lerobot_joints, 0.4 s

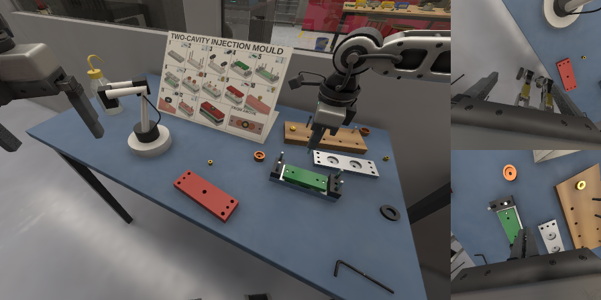R joints 109 54 -109 107 -81 84 -9, 429 -246 951, 0 0 -100, 86 -50 0, 4. L joints 120 62 -95 118 -67 103 -111, 349 250 1071, 0 0 -100, 20 -98 0, 110. Torso joints 378. Base. Camera 121 -5 1253, 70 -5 -71, -6 -100 0
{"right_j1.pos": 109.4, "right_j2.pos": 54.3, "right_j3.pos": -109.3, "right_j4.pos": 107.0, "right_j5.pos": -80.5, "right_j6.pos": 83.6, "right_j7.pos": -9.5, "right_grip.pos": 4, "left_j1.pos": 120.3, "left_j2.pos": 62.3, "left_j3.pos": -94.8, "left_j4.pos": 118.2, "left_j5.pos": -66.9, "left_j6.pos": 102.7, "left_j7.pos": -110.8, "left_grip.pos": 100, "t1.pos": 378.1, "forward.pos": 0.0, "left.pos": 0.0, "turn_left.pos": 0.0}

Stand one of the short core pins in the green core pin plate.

{"right_j1.pos": 108.6, "right_j2.pos": 51.5, "right_j3.pos": -111.4, "right_j4.pos": 114.8, "right_j5.pos": -82.1, "right_j6.pos": 79.3, "right_j7.pos": 0.5, "right_grip.pos": 0, "left_j1.pos": 120.3, "left_j2.pos": 62.3, "left_j3.pos": -94.8, "left_j4.pos": 118.2, "left_j5.pos": -66.9, "left_j6.pos": 102.7, "left_j7.pos": -110.8, "left_grip.pos": 100, "t1.pos": 378.0, "forward.pos": 0.2, "left.pos": 0.0, "turn_left.pos": 0.0}
